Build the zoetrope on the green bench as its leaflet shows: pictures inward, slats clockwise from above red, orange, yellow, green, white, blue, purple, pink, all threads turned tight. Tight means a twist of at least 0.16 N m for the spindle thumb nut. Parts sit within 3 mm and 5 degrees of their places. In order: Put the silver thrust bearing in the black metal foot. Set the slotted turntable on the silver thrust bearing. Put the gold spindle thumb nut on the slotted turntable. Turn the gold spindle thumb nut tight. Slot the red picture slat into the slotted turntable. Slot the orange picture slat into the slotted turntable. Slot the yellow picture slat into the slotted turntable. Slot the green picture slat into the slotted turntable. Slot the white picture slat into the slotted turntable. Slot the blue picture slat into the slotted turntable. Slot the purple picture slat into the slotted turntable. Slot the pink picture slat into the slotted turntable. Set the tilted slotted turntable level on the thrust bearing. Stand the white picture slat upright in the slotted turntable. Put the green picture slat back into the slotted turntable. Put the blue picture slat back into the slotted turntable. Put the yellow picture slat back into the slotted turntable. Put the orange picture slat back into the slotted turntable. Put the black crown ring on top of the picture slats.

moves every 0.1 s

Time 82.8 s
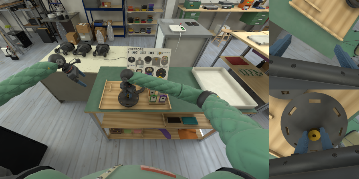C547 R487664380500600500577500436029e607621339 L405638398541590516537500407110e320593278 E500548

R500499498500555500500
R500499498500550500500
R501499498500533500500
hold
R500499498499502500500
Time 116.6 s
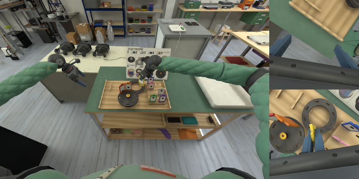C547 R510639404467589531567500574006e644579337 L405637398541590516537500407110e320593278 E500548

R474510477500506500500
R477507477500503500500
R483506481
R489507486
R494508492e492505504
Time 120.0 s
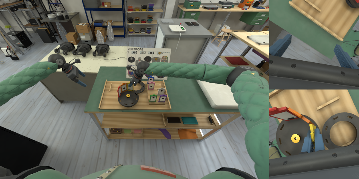C547 R489650397455589509521500598006e630582345 L405638398541590516537500407110e320593278 E500548

R491499499500483500500
R492500499500485500517
R496499498500492500500
hold
hold
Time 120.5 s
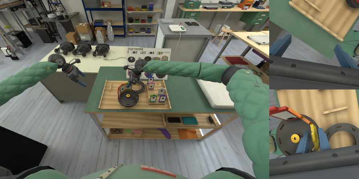C547 R485651397454589500501500600023e626582348 L405638397541590516537500407110e320593278 E500548

hold
hold
R501499499
Re495499503
R504493499
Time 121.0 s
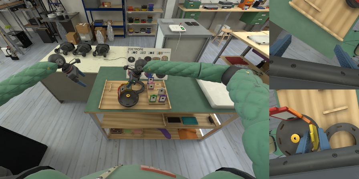C547 R485651397454589500501500600023e626582348 L405638398541590516537500407110e320593278 E500548

R509483499
R517473497
R526465495500500500506
R538472488500500499500
R547489480500500498500
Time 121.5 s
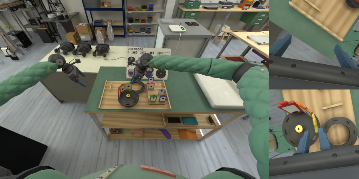C547 R496639395455589501501500600028e636575343 L405638397541590516537500407110e320593278 E500548

R551504475500499498500e535496475
R553508473500499498500
R551509474500500498500
R550511473499500497500
R547516476
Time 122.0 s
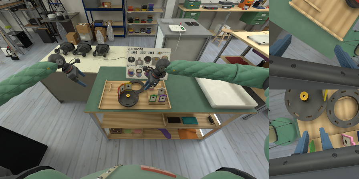C547 R521642383458591501501500600029e657573326 L404637398541590516537500407110e319593278 E500548

R542522479500500499500e524503472
R530530485
R516534493
R506534497
R501527499
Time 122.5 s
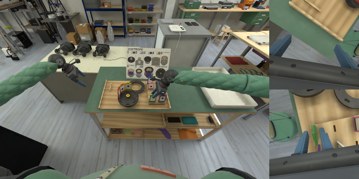C547 R534658377459591500501500600029e664578317 L404637398541590516537500407110e319593279 E500548

R500516499
R501506499
hold
hold
R501498499500500500472
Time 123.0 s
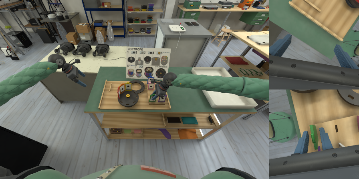C547 R534663377459591500500500600029e664580317 L404637398541590516537500407110e319593278 E500548

hold
R501499499
hold
hold
R501493499
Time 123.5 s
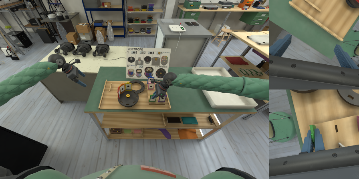C547 R534663377459591500500500600006e664580317 L404638398541590516537500407110e319593278 E500548

R500484499500501500500
R497471502500503500500e497489507
R493461506500506500500e496485510
R487460512500510500500e491487515
R482468516500515500500e486492519
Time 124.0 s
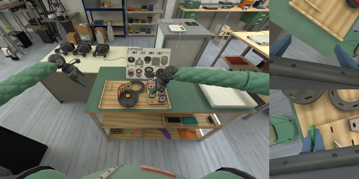C547 R531649380460591504509500600006e663574319 L404638398541590516537500407110e319593279 E500548

R478479520500518500500
R477489521500519500500
R478495521500520500500
R478496521501520500500
R478496520501519500500
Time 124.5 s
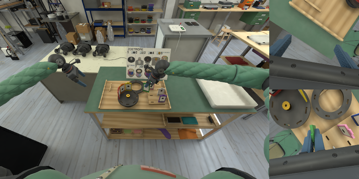C547 R519643391464592517542500591006e654574329 L404638398541590516537500407110e320593278 E500548

R478495520501519500500
R477496518501519500500
R474497515501519500500
R472499505500516500500e469508522
R472501491500509501500e474508517
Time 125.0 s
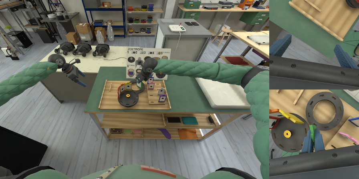C547 R506642399471592528569500572006e640578340 L405638398541590516537500407110e320593278 E500548

R478504484501504500500e480508512
R485506484
R492507490
R497509494
R500507498
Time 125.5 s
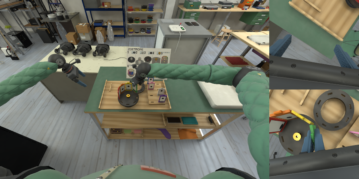C547 R498646394472591529572499570006e635582343 L405638398541590516537500407110e320593278 E500548

hold
hold
hold
hold
hold
R501499498500500501500
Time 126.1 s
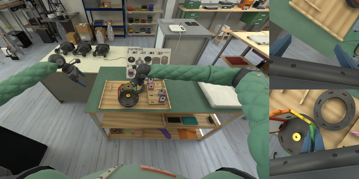C547 R498647394472591529572500570006e635582343 L405638398541590516537500407110e320593278 E500548

R501500498
R502502499
R501504499
R501505499
R501504499
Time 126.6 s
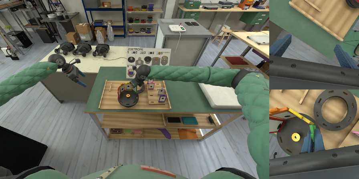C547 R498649394471591529572500570006e635584342 L405638398541590516537500407110e320593278 E500548

R501504499
R501503498
hold
hold
hold
R498499502500493500500
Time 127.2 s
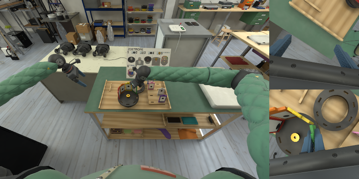C547 R498650393471591529572500570006e635584342 L405638398541590516537500407110e320593278 E500548

R494499504500486500500
R491498505500482500500
R490498504500481500500e490493509
R490498504500481500500e490493509
R490498503500481500500e488495509
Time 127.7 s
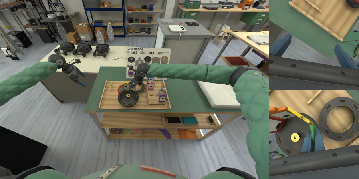C547 R493650396464591520548500588006e632581345 L405638398541590516537500407110e320593278 E500548

R490498502500481501500e486498509
R490498501500480501500
R490499500500480500500
R489499500500481500500
R490499499500482500500
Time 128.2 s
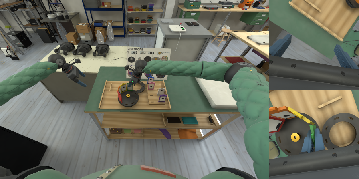C547 R488650397460591506515500599006e627579348 L405637398541590516537500407110e320593278 E500548

R492500498500485500517
R495499498500491500500
hold
hold
hold
